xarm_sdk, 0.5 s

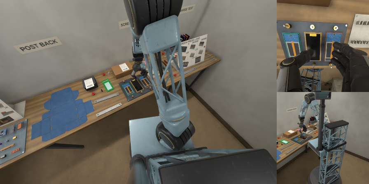R 616 99 112, 2 -4 -100, 34 -94 5, 59, tips 0 -42 176, 30 40 178, 0 40 178, -30 40 178. Base. Camera 8 194 805, 52 -7 -85, -14 -99 0
arm.set_servo_cartesian([616.4, 98.9, 112.4, 177.2, -0.4, 20.2])
arm.set_gripper_position(329)
arm.move_thumb(0.0, -42.1, 175.8)
arm.move_index(30.3, 39.9, 178.2)
arm.move_middle(0.0, 40.2, 178.0)
arm.move_ring(-30.3, 40.2, 177.9)
base.move(0.0, 0.0, 0.0)

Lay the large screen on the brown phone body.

arm.set_servo_cartesian([669.0, 15.8, 112.9, 172.8, 0.0, 20.1])
arm.set_gripper_position(241)
arm.move_thumb(0.0, -33.4, 175.8)
arm.move_index(30.3, 31.2, 178.2)
arm.move_middle(0.0, 31.8, 177.9)
arm.move_ring(-30.3, 31.3, 177.9)
